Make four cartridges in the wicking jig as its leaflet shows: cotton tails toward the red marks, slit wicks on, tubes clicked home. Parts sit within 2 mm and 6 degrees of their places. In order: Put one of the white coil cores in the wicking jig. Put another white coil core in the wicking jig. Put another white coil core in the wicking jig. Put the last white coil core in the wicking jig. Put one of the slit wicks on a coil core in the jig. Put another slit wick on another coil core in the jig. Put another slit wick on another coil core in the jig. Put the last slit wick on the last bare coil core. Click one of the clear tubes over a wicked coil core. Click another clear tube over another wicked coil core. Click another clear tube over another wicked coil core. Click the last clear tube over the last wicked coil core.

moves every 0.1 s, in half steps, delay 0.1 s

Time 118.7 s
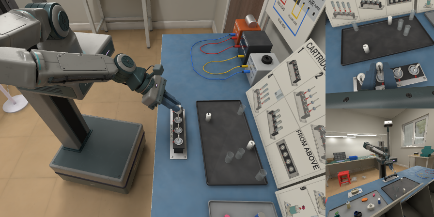C548 R508634368574565487482500402013e400553335

R501508499
R500506500
R500504500
R500504500
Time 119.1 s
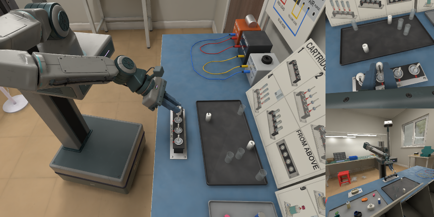C548 R508636368575565487482500402013e400554334

R500506500
R501506501
R501510501
R500512500
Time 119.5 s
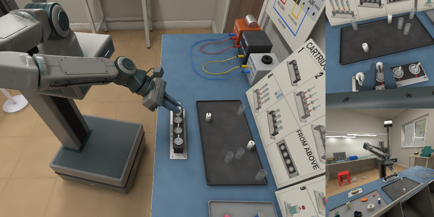C548 R508636368575565487482500402013e400555334

R499518499
R501524499
R501524499
R500522500
